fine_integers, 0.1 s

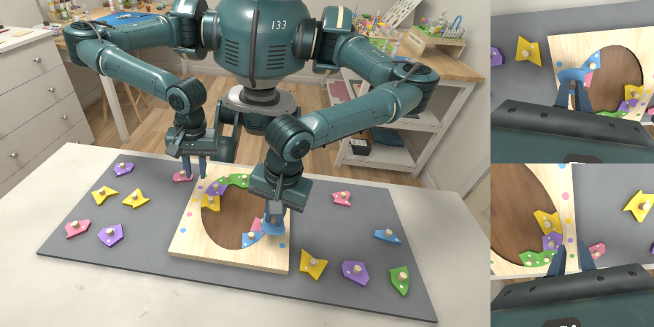R 436 -84 87, 0 -1 -100, 18 -98 0, 24. L 532 124 86, -1 0 -100, -26 -96 1, 12. Base. Camera 885 113 529, -75 -12 -65, -19 98 4
43582,-8433,8726,31232,2890,-74,2427,53183,12418,8628,31094,-4165,-136,1228,0,0,0

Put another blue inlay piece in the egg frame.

41414,-11051,8226,31361,-801,-83,2427,55176,6762,8528,30983,-4426,-68,26,-2,4,1
